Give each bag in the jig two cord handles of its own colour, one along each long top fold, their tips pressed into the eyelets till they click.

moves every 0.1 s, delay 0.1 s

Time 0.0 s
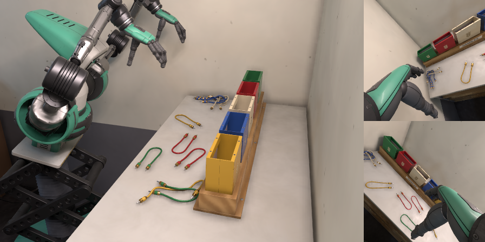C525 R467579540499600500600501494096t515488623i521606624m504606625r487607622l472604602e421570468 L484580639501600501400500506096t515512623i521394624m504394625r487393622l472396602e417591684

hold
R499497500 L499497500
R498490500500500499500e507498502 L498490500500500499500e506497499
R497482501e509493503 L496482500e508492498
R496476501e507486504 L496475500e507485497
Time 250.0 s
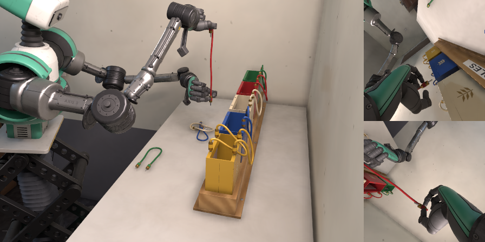C525 R524549542583518553445513582000t518536606i520556608m506545563r490543556l478542550e455587452 L527613545584502446554501584011t517471607i518435608m506457574r490460566l479461560e422618617

hold
hold
hold
hold
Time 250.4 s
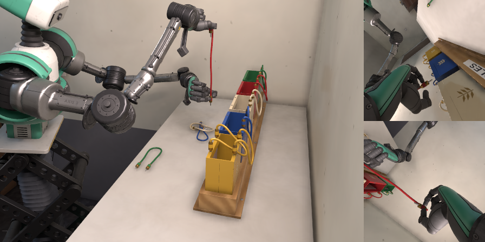C525 R524549542583518553445513582000t518536606i520556608m506545563r490543556l478542550e455587452 L528613544584502446554501584011t517471607i518435608m506457574r490460566l479461560e422618617

hold
L499500499
L498501498
L497501497
L498501497
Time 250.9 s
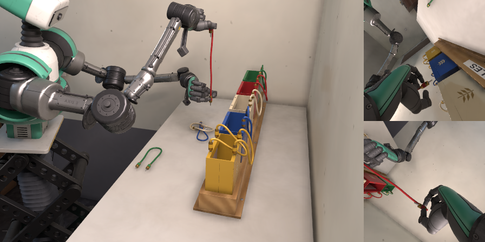C525 R524549542583518553445513582000t518536606i520556608m506545563r490543556l478542550e455587452 L527613544584502446554501584011t517471607i518435608m506457574r490460566l479461560e422618617

hold
hold
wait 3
Lt500495500i500505500
hold
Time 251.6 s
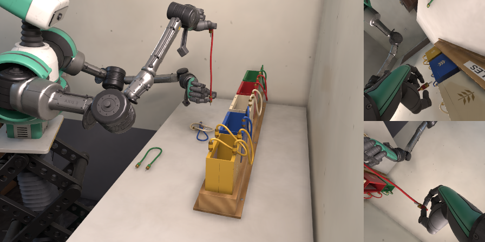C525 R524549542583518553445513582000t518536606i520556608m506545563r490543556l478542550e455587452 L527613543584502446554501584011t517471607i518435608m506457574r490460566l479461560e422618617

Li500505500
Lt500498500i500505500
Li501505500
Lt500498500i501505500
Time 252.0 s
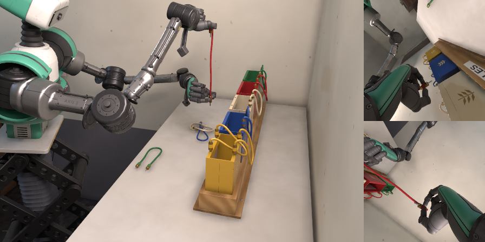C525 R524549542583518553445513582000t518536606i520556608m506545563r490543556l478542550e455587452 L527613543584502446554501584003t517466607i518441608m506457574r490460566l479461560e422618617

Lt501499498i501502498r500500499
Lt501493495i501506495m500500497r500500497l500500498
Lt502488493i502511493
Rt502512495 Li502511494m500500497r500500497l501500497
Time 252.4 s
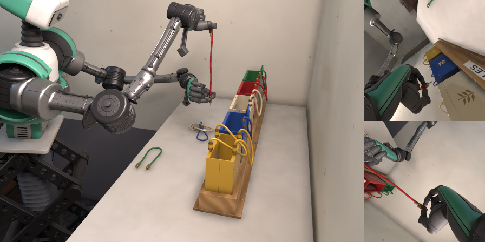C525 R524549542583518553445513582000t518536606i520556608m506545563r490543556l478542550e455587452 L527613543584502446554501584000t518465605i519443607m506457573r490460565l479461558e422618617

Lt501488495i502512494m500500497r500500497
Li501512494m500500497l501499497
Lm500500497r500500497
Lt502488494i502512493m500500497r500500497l500500498
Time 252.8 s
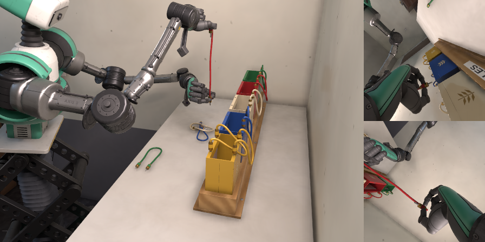C525 R524549542583518553445513582000t519536607i520556608m506545563r490543556l478542550e455587452 L527613543584502446554501584000t517465605i519444607m506457569r491460561l479461555e422618617

Lm500500497l500500498
Lm500500497r500499497l500500498 B501504500
B505515501
Lm500499498r499499498l500499499 B511531501
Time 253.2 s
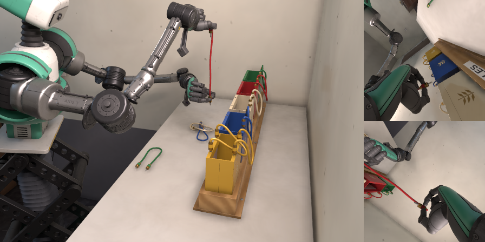C525 R524549542583517553445513582000t519536607i520556608m506545563r490543556l478542550e456587454 L527613544584502446554501584000t517464605i519444608m506457565r491459558l479460553e422618619

B515543501
B517549502
Lm500499499r500499499l500499499 B516546502
B513536501
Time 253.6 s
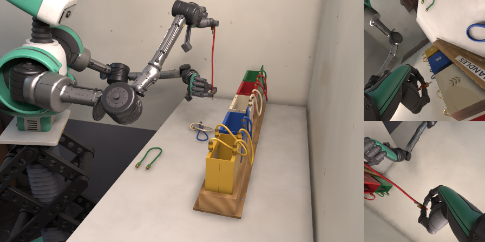C525 R528549564583518553444514582000t519536607i520556608m506545563r490543556l478542550e460587474 L531613564584502447553501585000t517464605i519444608m506456564r490459557l479459552e426618639

B507520500
hold
hold
L498498496
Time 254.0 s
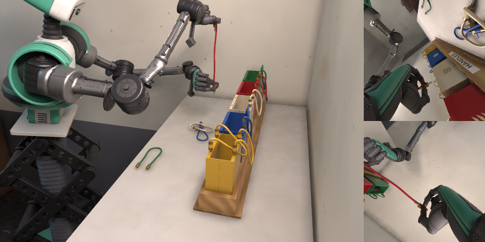C525 R530549571583518553444514582000t519536607i520556608m506545563r490543556l478542550e461587479 L533613572584502446554501584000t517464605i519444608m506455563r490458556l478459551e427618644

hold
hold
hold
hold
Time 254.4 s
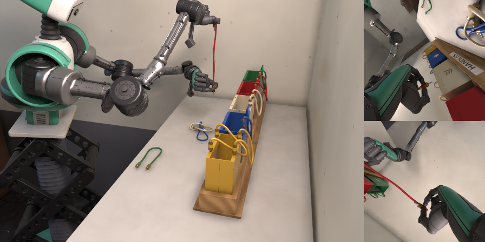C525 R530549571583518553444514582000t519536607i520556608m506545563r490543556l478542550e461587479 L532613572584502446553501584000t517464605i519444608m506455563r490458556l478459551e427618644

hold
hold
hold
hold
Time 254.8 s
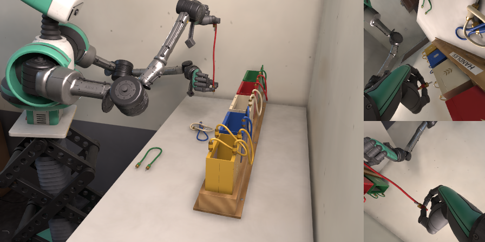C525 R530549570583518553444513582000t519536607i520556608m506545563r490543556l478542550e461587479 L532613571584502446554501584000t517464605i519444608m506455563r490458556l478459551e427618644

hold
R504499497501504500500 L503494503500498500500
R508499494501508500500 L508489506500495500500t503488495i503513492r500499500
R515502493502512499500 L515485511499492501500
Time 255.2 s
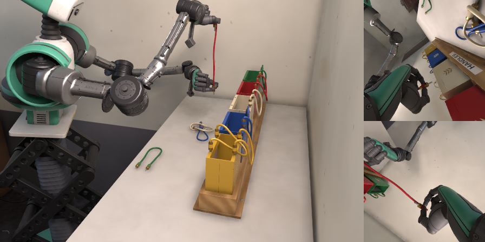C525 R532549569585517549449513585000t519536607i520556608m506545563r490543556l478542550e461587479 L534611573586502449551501586000t517464605i519444608m506455563r490458556l478459551e427618645

R520506494503515499500 L520486514499490501500
R524510496503517499500 L524488517499488501500
R524512499503517499500 L525491517499488501500
R524514503504517498500 L525493518499489501500
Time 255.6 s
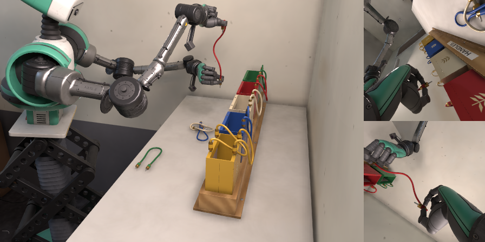C525 R540552567594515532467510594000t519536607i520556608m506545563r490543556l478542550e461588478 L542606579592503461539503592000t518465605i519444607m506455563r490457556l478459551e430615644

R525516506504517498500 L524495518499489500500e507491498
R526519509503517498500 L525497519499488500500
R526519511503517499500 L526498519500488501500
R526522513503517499500 L526500518499489501500
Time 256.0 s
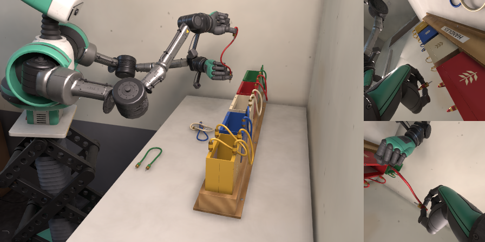C525 R551559569599513509490506599000t519536607i520556608m506545563r490543556l478542550e462591486 L553605587597503477523505597000t518465605i519444607m506455563r490457556l478459551e433612642

R525522515503517499500 L525501517499489501500
R521521515503515498500 L521503515499490501500
R516517513502512498500 L516503512500492500500
R511513509501508499500 L511503508500495500500
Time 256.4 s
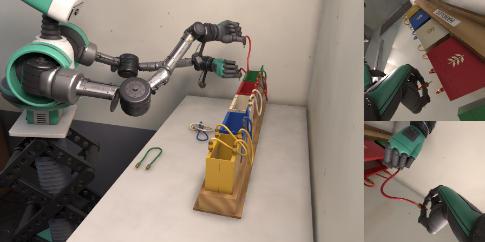C525 R561568573599511488512502599000t519536607i520556608m506545563r490543556l478542550e463594499 L563606595599505491509506599000t518465605i519444607m506455563r490457556l478459551e436610638

R506509505501505500500 L506502504500497500500
R502505502 L502501501500498500500
L500501500
hold
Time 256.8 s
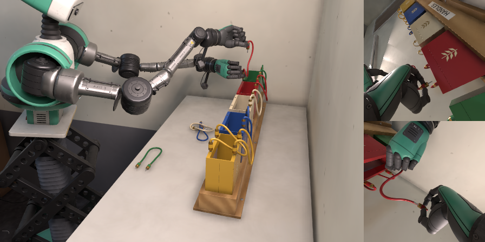C525 R563571575598512482519501598000t519536607i520556608m506545563r490543556l478542550e462595502 L565607596600505495505506600000t518465605i519444607m506455563r490457556l478459551e437610637

hold
hold
hold
R500499500
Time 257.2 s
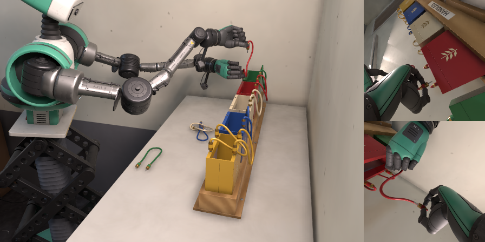C525 R563571575598512482518501598000t519536607i520556608m506545563r490543556l478542550e462595502 L565607597600505495505506600000t518465605i519444607m506455563r490457556l478459551e437610637

hold
hold
hold
hold
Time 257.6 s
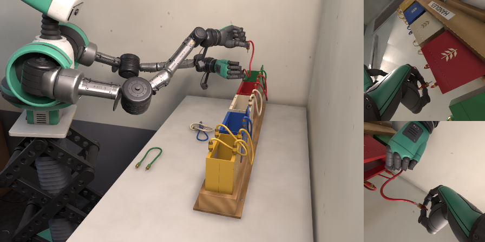C525 R564571575598512482518501598000t519536607i520556608m506545563r490543556l478542550e462595502 L565607597600505495505506600000t518465605i519444607m506455563r490457556l478459551e437610637

hold
hold
L500500500
L500502500
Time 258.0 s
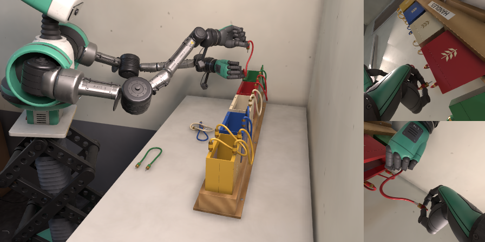C525 R563571575598512482518501598000t519536607i520556608m506545563r490543556l478542550e462595502 L565607597600505495505506600000t518465605i519444607m506455563r490457556l478459551e437610637

L499504500
L499505500
L499504501
L499503500
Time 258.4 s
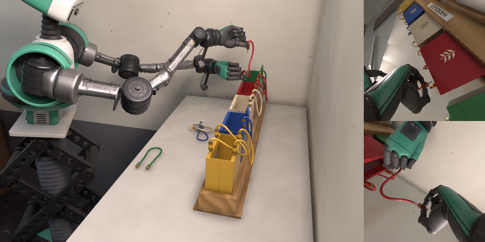C525 R563571575598512482518501598000t519536607i520556608m506545563r490543556l478542550e462595502 L565609597600505495505506600000t518465605i519444607m506455563r490457556l478459551e436611636

L500503500
L500503500
Rt502512496i502485488 L500504500
L500504500
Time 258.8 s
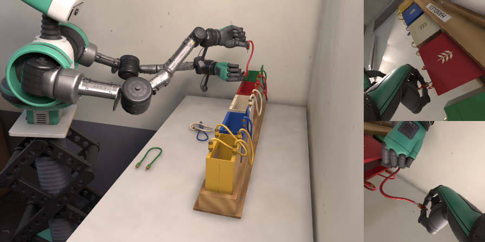C525 R563571575598512482518501598000t519536607i520556608m506545563r490543556l478542550e462595502 L565610597600505495505506600000t518465605i519444607m506455563r490457556l478459551e436611636

L501504500
L501504500
L500504500
L500505500
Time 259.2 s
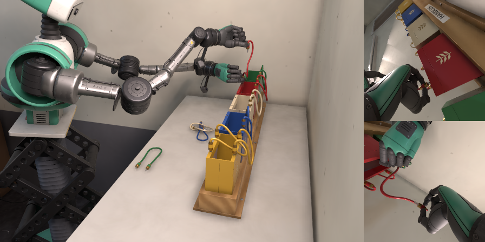C525 R563571575598512482518501598000t519535607i520556608m506545563r490543556l478542550e462595502 L565611597600504495505506600000t517465605i519444607m506455563r490457556l478459551e436612635

L500505500
L500505500
hold
hold
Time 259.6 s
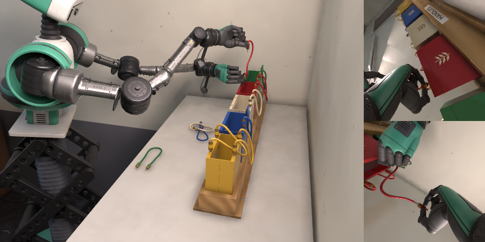C525 R563571575598512482518501598000t519535607i520556608m506545563r490543556l478542550e462595502 L565612597600504495505506600000t517465605i519444607m506455563r490457556l478459551e436612635

Lt503489496
L501503500t501495498i501506496
L499502501t500500499i500501500
L490501502t500501500i500499500e491504516
